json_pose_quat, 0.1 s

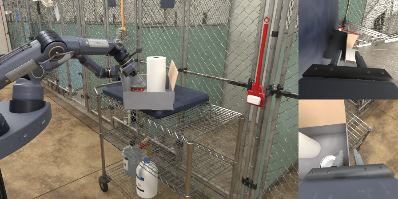R 627 234 1065, 60 4 -80, 7 -100 0, 32. L 470 683 1017, 95 -31 8, -1 21 98, 44. Camera 758 -886 1371, -9 94 -33, 100 9 0
{"right": {"position": [0.627, 0.234, 1.065], "rotation": [0.012, -0.948, -0.033, -0.316], "gripper": 0.032}, "left": {"position": [0.470, 0.683, 1.017], "rotation": [0.635, 0.508, 0.449, 0.370], "gripper": 0.044}}

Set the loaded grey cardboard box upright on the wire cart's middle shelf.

{"right": {"position": [0.628, 0.234, 1.062]}, "left": {"position": [0.474, 0.681, 1.016], "rotation": [0.633, 0.509, 0.449, 0.371]}}
